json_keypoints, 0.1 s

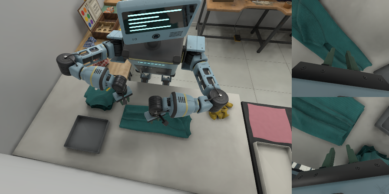R 372 -146 906, 1 0 -100, 67 -74 1, 36. L 474 73 917, 0 -1 -100, 58 -82 0, 34. Base. Camera 801 112 1741, -50 -13 -86, -19 98 -3
{"right": {"points": [371.6, -145.5, 1025.7, 353.5, -125.6, 905.5, 391.0, -166.6, 905.9]}, "left": {"points": [474.4, 73.7, 1037.3, 489.6, 50.7, 917.3, 458.2, 94.9, 917.2]}, "base": [0.0, 0.0, 0.000]}

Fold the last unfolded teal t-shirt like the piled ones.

{"right": {"points": [366.5, -145.1, 1022.3, 351.9, -123.0, 902.0, 384.2, -168.3, 902.7]}, "left": {"points": [481.3, 51.6, 1036.2, 495.7, 27.9, 916.4, 467.5, 74.1, 916.1]}}
